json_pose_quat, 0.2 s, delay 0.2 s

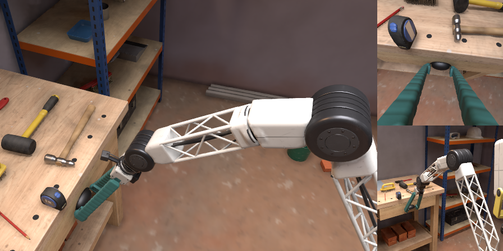R 1104 -21 763, 51 0 -86, 0 -100 0, 91. Camera 656 619 1899, 14 -70 -70, -96 -27 9
{"arm": {"position": [1.104, -0.021, 0.763], "rotation": [0.000, -0.965, -0.001, -0.263], "gripper": 0.091}}

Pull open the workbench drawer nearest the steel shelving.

{"arm": {"position": [1.081, -0.017, 0.762], "gripper": 0.080}}
